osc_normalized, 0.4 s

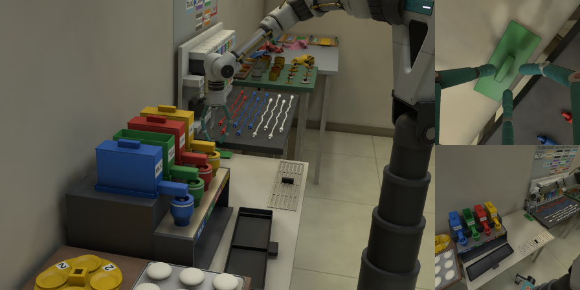R 409 -624 57, 0 0 -100, -36 -93 0, 38, tips 0 -25 200, 22 13 200, -22 13 200. Base. Camera 765 1079 742, -20 -91 -37, -98 20 3

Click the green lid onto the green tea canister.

[0.001, 0.002, -0.006, 0.000, 0.000, 0.000, 0.57, 0.000, 0.000, 0.000, 0.000, 0.000, 0.000, 0.000, 0.000, 0.000, 0.000, 0.000, 0.000]
